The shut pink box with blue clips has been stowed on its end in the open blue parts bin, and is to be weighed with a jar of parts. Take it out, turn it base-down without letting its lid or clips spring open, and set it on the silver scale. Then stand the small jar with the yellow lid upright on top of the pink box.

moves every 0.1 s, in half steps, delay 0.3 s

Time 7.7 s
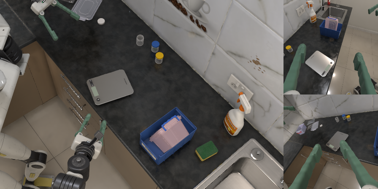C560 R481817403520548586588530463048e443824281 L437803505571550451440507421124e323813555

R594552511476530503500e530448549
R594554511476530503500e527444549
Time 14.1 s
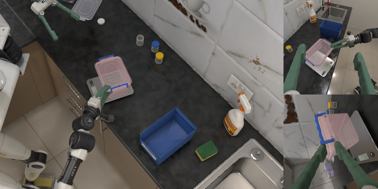C560 R479873472534528590496596471020e430872332 L437803505571550451440507421124e323813555

hold
hold
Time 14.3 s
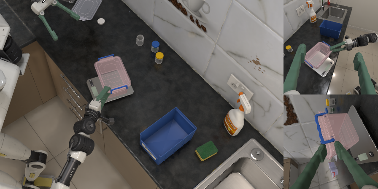C560 R479878474533524591492597477020e427874332 L437803505571550451440507421124e323813555

hold
hold
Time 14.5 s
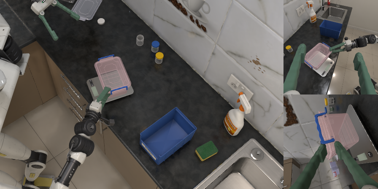C560 R479878474533524591492597477020e427874332 L437803505571550451440507421124e323813555

hold
hold
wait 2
